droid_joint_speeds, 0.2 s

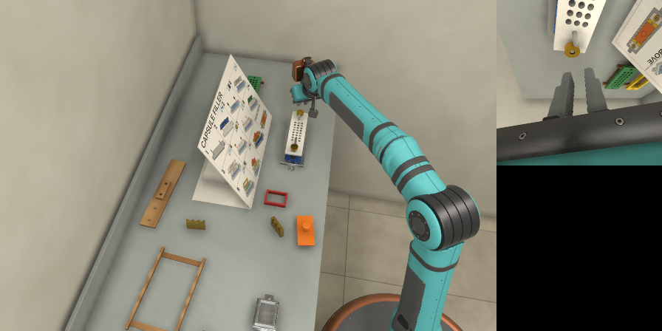R joints 72 8 91 -4 53 8, 295 -746 140, 10 -48 -87, 98 20 0, 16. Base. Camera 552 385 1185, -4 -64 -77, -100 6 1

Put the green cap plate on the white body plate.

[0.00, 0.01, 0.00, 0.00, 0.00, 0.00, 0.86, -0.038, -0.144, 0.00]
